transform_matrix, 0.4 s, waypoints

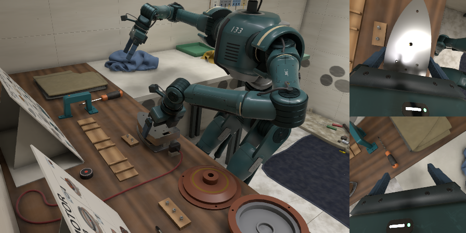R 449 -313 181, 48 -4 -87, -9 -100 0, 100. L 445 163 48, 13 -46 -88, -96 -27 0, 104. Base. Camera 706 964 558, -32 -82 -48, -94 35 4
right matrix: 0.870 -0.094 0.484 0.449 -0.084 -0.996 -0.043 -0.313 0.485 -0.003 -0.874 0.181; gripper: 0.100
left matrix: 0.234 -0.963 0.133 0.445 -0.845 -0.269 -0.463 0.163 0.481 -0.003 -0.877 0.048; gripper: 0.104
base: 0.000 0.000 0.000

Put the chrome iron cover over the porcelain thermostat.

right matrix: 0.870 -0.094 0.484 0.449 -0.084 -0.996 -0.043 -0.313 0.486 -0.003 -0.874 0.181
left matrix: 0.235 -0.963 0.133 0.443 -0.844 -0.270 -0.464 0.162 0.482 -0.004 -0.876 0.044; gripper: 0.090
